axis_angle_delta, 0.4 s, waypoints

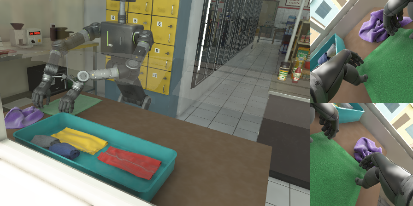R 654 -85 830, 2 1 -100, 97 23 2, 40, tips 15 20 124, 21 75 125, 4 75 125, -13 74 122, -27 77 110. L 642 87 829, 2 0 -100, -99 11 -2, 39, tips 15 -20 124, 21 -74 125, 4 -74 125, -13 -75 122, -28 -77 109. Base. Camera 1587 1092 1463, -83 -40 -38, -46 88 9

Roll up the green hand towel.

right position: 0.1 0.2 -0.3; rotation: 0.07 0.04 1.00 0.8; gripper: 4.0; thumb: 0.0 0.0 0.0; index: 0.0 0.0 0.0; middle: 0.0 0.0 0.0; ring: 0.0 -0.1 0.0; little: 0.0 0.0 0.0
left position: 0.0 0.0 -0.4; gripper: 4.0; thumb: 0.0 0.0 0.0; index: 0.0 0.0 0.0; middle: 0.1 0.0 0.0; ring: 0.0 0.0 0.0; little: 0.0 0.1 0.0
